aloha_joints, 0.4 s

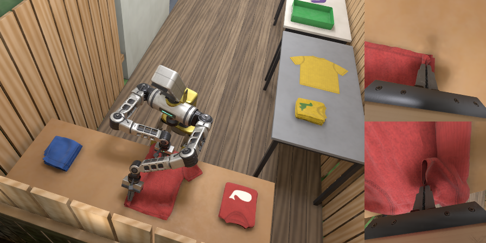R joints 96 -3 -95 106 -85 83 -83, 270 90 822, 0 0 -100, 20 -98 0, 2. L joints 103 14 -117 79 -104 63 -97, 594 76 810, 48 10 -87, 20 -98 0, 2. Torso joints 278. Base. Camera 1054 569 2322, -57 -28 -78, -52 85 7
[1.793, 0.250, -2.046, 1.387, -1.813, 1.093, -1.688, 0.02, 1.677, -0.049, -1.653, 1.859, -1.490, 1.453, -1.442, 0.02, 0.278, 0.000, 0.000, 0.000]

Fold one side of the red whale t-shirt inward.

[1.791, 0.247, -2.048, 1.389, -1.819, 1.092, -1.680, 0.01, 1.665, -0.063, -1.669, 1.845, -1.504, 1.444, -1.438, 0.01, 0.278, 0.000, 0.000, 0.000]
